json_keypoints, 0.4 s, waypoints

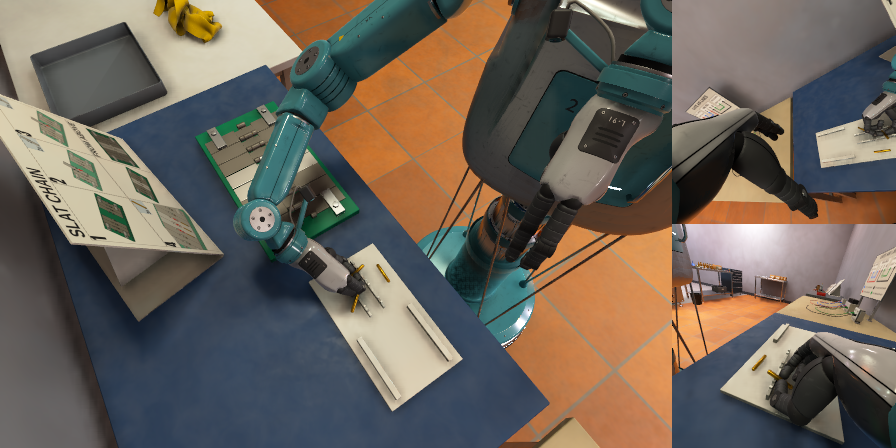R 392 -251 8, -43 36 -83, 48 87 13, 0, tips 18 36 106, 19 54 108, 6 44 74. L 341 -58 322, 0 0 -100, -100 0 0, 96, tips 15 12 123, 21 -106 124, 4 -106 125. Base. Camera 644 -133 702, -42 -26 -87, -50 87 -2
{"right": {"points": [443.9, -293.9, 107.5, 387.2, -259.8, 7.0, 396.7, -242.4, 9.5], "thumb": [17.7, 35.8, 106.3], "index": [18.9, 53.7, 107.8], "middle": [6.5, 43.6, 74.0]}, "left": {"points": [341.4, -57.9, 441.5, 283.4, -57.9, 321.6, 399.4, -57.8, 321.5], "thumb": [15.2, 12.0, 123.1], "index": [21.2, -105.7, 124.2], "middle": [4.1, -106.2, 125.3]}, "base": [0.0, 0.0, 0.000]}

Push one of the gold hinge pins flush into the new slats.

{"right": {"points": [443.9, -294.0, 109.4, 387.2, -259.9, 8.8, 396.7, -242.4, 11.3], "thumb": [18.0, 41.6, 103.7], "index": [20.3, 47.9, 105.2], "middle": [6.5, 43.7, 68.8]}}
